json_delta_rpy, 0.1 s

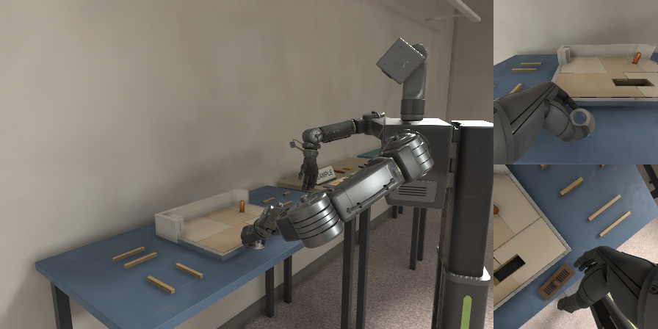R 433 -269 162, 14 76 -64, -11 -63 -77, 61, tips 13 2 105, 17 76 106, 3 76 105, -11 77 102, -24 79 90. L 513 91 39, 0 -62 -78, -100 0 0, 19, tips 13 -15 104, 12 -58 105, 5 -36 58, -8 -34 52, -17 -33 47. Base. Camera 132 1154 527, 35 -92 -19, -93 -36 -2

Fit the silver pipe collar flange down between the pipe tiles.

{"left": {"position": {"x": -0.7, "y": 0.5, "z": 17.9}, "grip": 0.05, "little": {"little_x": 0.1, "little_y": 0.0, "little_z": -1.1}}}
